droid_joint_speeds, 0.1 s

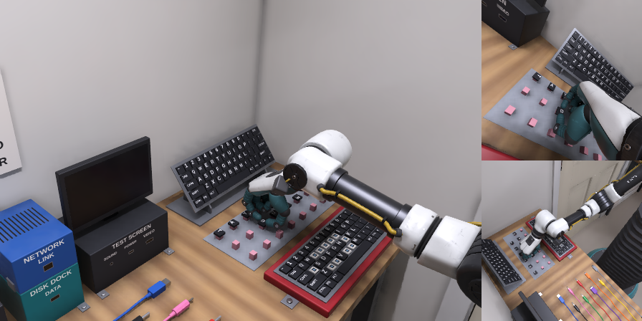R joints 20 23 79 21 -61 2, 545 -406 811, 0 0 -100, 99 -10 0, 5, tips 17 31 106, 18 59 108, 7 44 73, -10 40 66, -21 39 59. Torso joints 377. Base. Camera 202 226 1360, 47 -73 -49, -82 -56 5

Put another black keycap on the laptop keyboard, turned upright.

[0.00, 0.00, 0.00, 0.00, 0.00, 0.00, 1.00, 0.002, 0.015, 0.003, 0.002, -0.012, 0.002, 0.000, 0.000, 0.000, 0.000, 0.000, 0.000, 0.010, 0.000, -0.014, 0.000, 0.000, 0.000, 0.00]
